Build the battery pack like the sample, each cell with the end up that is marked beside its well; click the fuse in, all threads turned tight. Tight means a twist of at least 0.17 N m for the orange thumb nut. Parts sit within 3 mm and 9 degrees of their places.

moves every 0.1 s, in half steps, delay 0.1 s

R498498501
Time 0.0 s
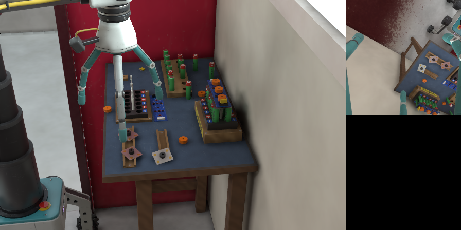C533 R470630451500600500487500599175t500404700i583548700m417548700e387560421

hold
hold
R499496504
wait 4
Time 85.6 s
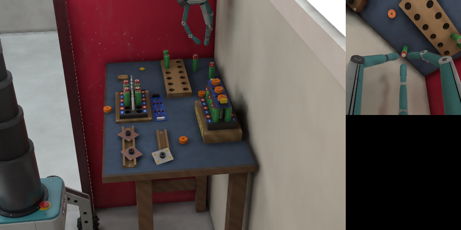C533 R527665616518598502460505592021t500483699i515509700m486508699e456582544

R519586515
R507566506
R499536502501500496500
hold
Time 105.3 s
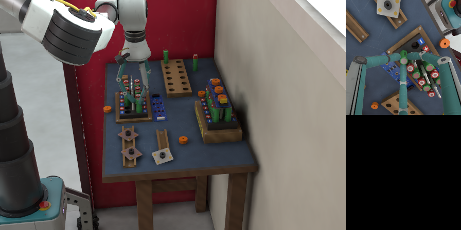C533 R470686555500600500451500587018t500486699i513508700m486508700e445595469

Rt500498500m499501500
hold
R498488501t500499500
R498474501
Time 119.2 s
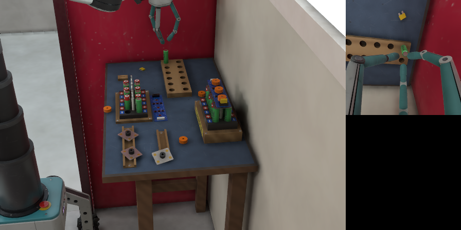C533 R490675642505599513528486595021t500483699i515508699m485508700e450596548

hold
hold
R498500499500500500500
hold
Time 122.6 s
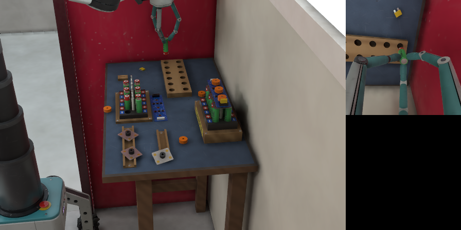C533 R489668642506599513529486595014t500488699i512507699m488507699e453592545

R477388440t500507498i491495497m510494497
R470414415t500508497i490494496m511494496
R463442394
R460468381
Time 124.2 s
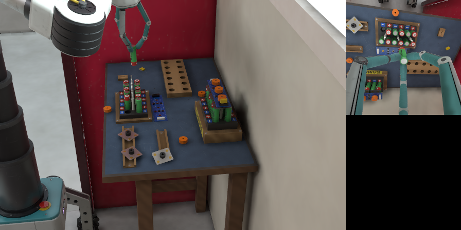C533 R465650566506599513529486595014t500487700i512507699m488507700e444591465

R477600440
R485614465
R491616481
R494596492
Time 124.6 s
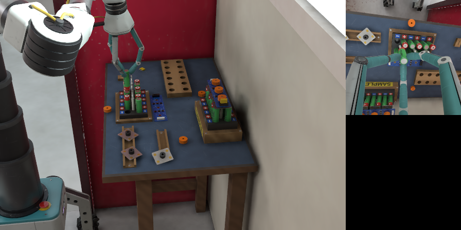C533 R461667555505599513529486595014t500487700i512507699m488507700e435598457

R497568497
R498536501
hold
hold
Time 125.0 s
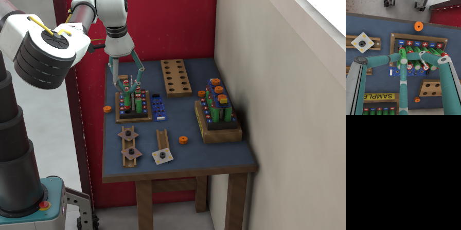C533 R461679554505599513529486595014t500487700i512507699m488507700e433602458

hold
R499500498
R499504496
R499506496
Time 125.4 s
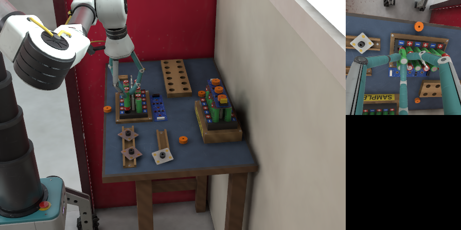C533 R461679554505599513529486595014t500487700i512507699m488507700e432602457

R498508499
R499516502
R498526501
R497530503
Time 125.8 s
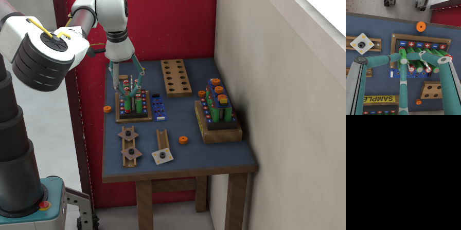C533 R461682553505599513529486595014t500487700i512507699m488507700e432603457

R497528503
R499516504
hold
hold
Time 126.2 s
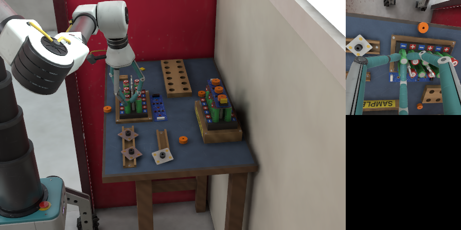C533 R461686554505599513529486595014t500487700i512507699m488507700e431605458

hold
R498500501t500503499i496498499m504498499
Rt500500501i500500501m500500501
R498498501t500499500i501500500m499500500
Rt500498500i501501500m499500500
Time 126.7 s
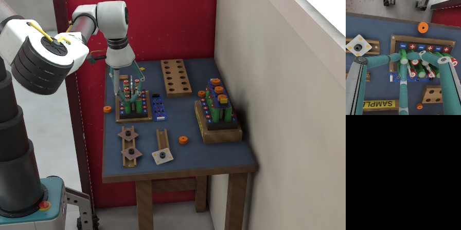C533 R461686554505599513529486595017t500487700i514508700m487508700e431605458

Rt500497499i502501499m498501499
hold
Rt500498500
Ri499500500
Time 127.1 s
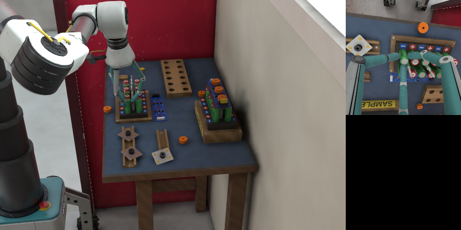C533 R461686554505599513529486595021t500483700i515509699m485509699e431605458

R499492502t500499500
R498478501
R500464484498498499500
R503456453493496502500
R508462419487494503500e488448453
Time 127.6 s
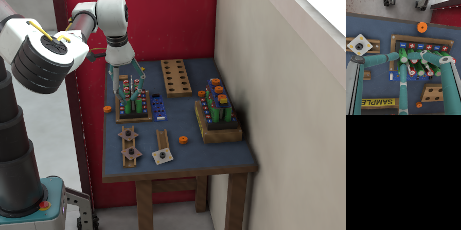C533 R461682552505599512528487595021t500483699i514508699m485509699e431602456

R509478399484492506500i501500500
R508508394484492506500i501500501
R510538405486492506500
R507554431488494505500
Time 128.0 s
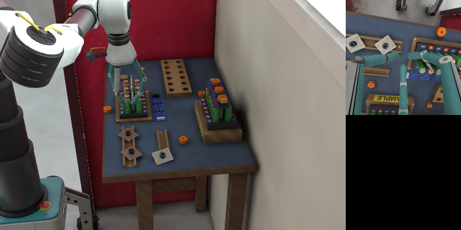C533 R463680535502600504524496597022t500483699i515509699m485509699e427595448

R502554461
R500540485
R499520498
hold
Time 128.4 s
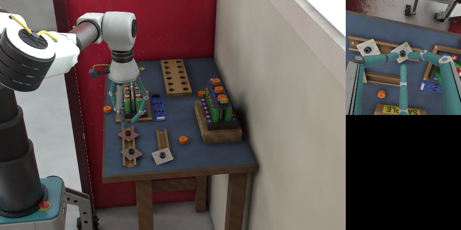C533 R463689527500600500522500598022t500483699i515509700m485509699e425597447

hold
hold
R498510501t500498500i501501500m498501500
R496524501
R496536501
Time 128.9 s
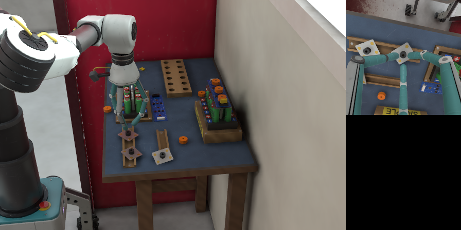C533 R463691527500600500522500598024t500482699i516509700m484509700e425598447

R498538499
R498526499
hold
R498502501
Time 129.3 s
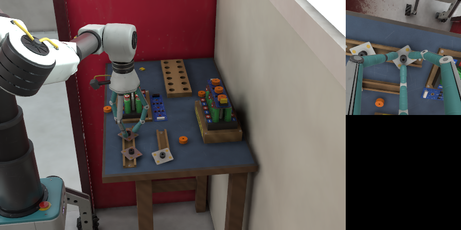C533 R463696527500600500522500598025t500481699i516509700m483510700e424600448

hold
hold
Rt500505500i495497500m504497500
hold
Rt500505500i495497500m504497500
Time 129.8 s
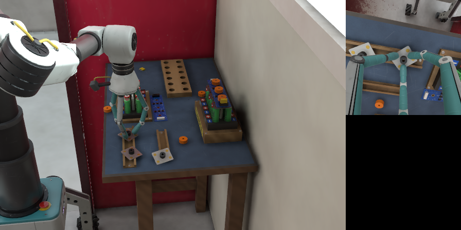C533 R463697527500600500522500598017t500485699i512507700m486508700e424600448

Rt500505500i495497500m505498500
Rt500505500i495497500m505498500
Rt500501499i498499499m502499499
Rt500505498i493496497m507496497
Rt500507497i490494495m510494495
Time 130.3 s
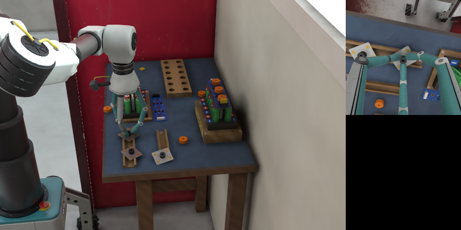C533 R463697527500600500522500597013t500488699i510506700m488507700e424600448

Rm509495496
Ri491495497
Ri491496497m509495497
hold
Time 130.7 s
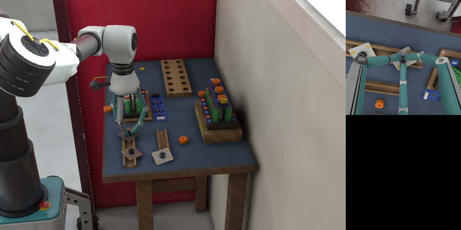C533 R463697527500600500522500597011t500489699i510505699m488506699e424600448

hold
R497480503
R498458506500498500500
R499422518500492500500
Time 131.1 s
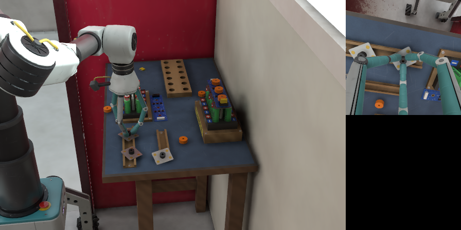C533 R463695527500600500522500598011t500489699i509505699m488506699e425599448

R497398534500484500500e526462503
R497396563500472500500
R496410588498462499500
R495436607498456499500
